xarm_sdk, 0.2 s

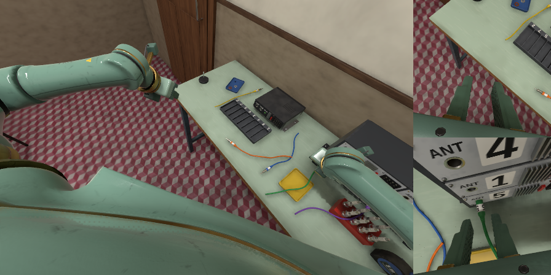R 447 -317 884, 44 -30 -85, -58 -82 -1, 26. L 455 276 1044, 56 -6 -83, -11 -99 0, 27. Base. Camera 107 22 1431, 49 17 -86, 33 -94 0
right.set_servo_cartesian([447.4, -316.5, 883.8, -179.6, -32.2, -35.6])
right.set_gripper_position(203)
left.set_servo_cartesian([454.5, 276.2, 1044.4, 179.8, -34.1, -6.0])
left.set_gripper_position(210)
base.move(0.0, 0.0, 0.0)

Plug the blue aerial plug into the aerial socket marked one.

right.set_servo_cartesian([432.3, -305.6, 904.7, -179.8, -32.2, -35.6])
left.set_servo_cartesian([454.6, 276.4, 1044.3, 179.9, -34.1, -6.0])
base.move(0.1, -0.1, 0.0)
